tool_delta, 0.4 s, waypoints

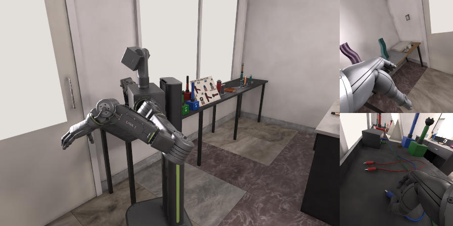R -301 724 1971, -9 90 42, 98 0 22, 13, tips 14 22 90, 14 58 92, 6 36 62, -8 34 55, -18 33 50. L -360 392 751, -25 94 24, 90 14 40, 81, tips 13 10 103, 18 -89 104, 3 -90 105, -11 -90 102, -24 -88 86. Base. Camera 743, 0 34 94, 100 1 0

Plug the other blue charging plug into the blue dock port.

R496500520500501500501t500500500i500500499m500500499l500500499 L500500500500500500500 B500500500
